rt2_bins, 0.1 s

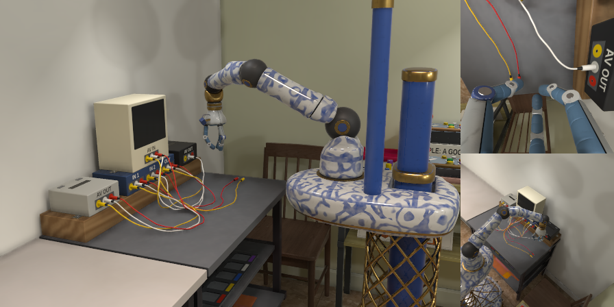R 598 -182 149, -3 2 -100, 79 -61 -3, 22, tips 0 -34 147, 10 6 146, -10 6 147. Base. Camera -210 1569 608, 38 -89 -25, -92 -39 -2

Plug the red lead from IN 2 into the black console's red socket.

0 122 127 127 132 131 115 215 128 128 128 128 128 128 128 128 128 128 128 128
